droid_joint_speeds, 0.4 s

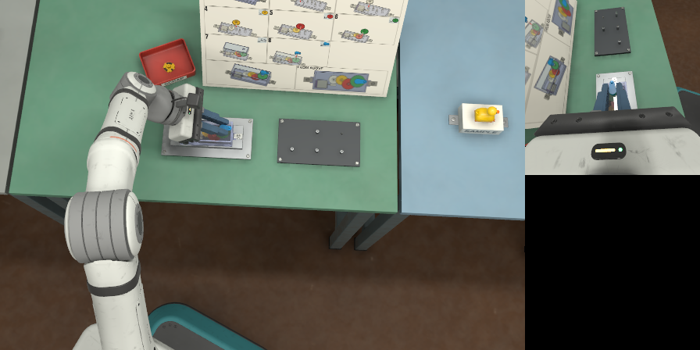R joints -33 42 92 -51 65 -52, 624 177 65, 31 -64 -71, -90 -43 0, 13. Torso joints 412. Camera 281 -100 1291, 23 12 -97, 48 -88 1

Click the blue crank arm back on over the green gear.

[0.00, 0.00, 0.00, 0.00, 0.00, 0.00, 0.78, 0.000]
